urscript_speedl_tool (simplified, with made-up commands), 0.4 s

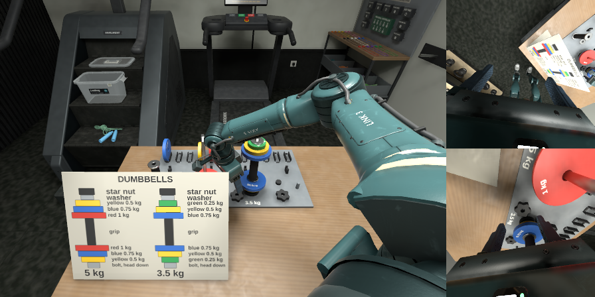R 33 545 501, 24 97 10, -50 3 86, 66. L -451 161 225, 0 100 0, 81 0 59, 110. Base. Head -36 39. Camera 657, 0 63 78, 100 0 0

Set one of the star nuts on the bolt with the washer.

right: speedl(in_tool([0.006, 0.006, 0.052, -0.02, 0.03, 0.02]), a=5)
right: rq_move(103)
left: speedl(in_tool([0.000, 0.000, 0.000, 0.00, 0.00, 0.00]), a=5)
left: rq_move(0)
set_base([0.000, 0.000, 0.000])
set_head([0.00, 0.00])
